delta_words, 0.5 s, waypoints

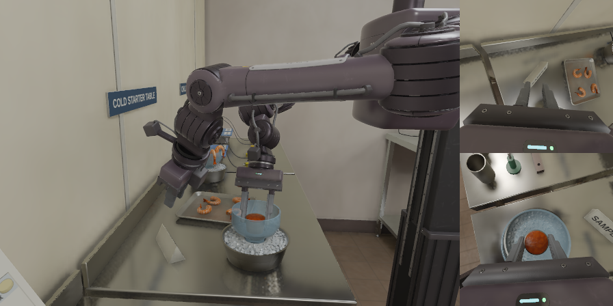R 66 334 662, -11 91 -41, -97 -1 24, 47. L -118 260 616, -32 84 43, 44 -27 85, 24. Base. Camera 435, 0 25 97, 100 -2 0

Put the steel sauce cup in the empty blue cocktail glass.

R right 1 tipaway 0 open 15 L right 0 B500500500
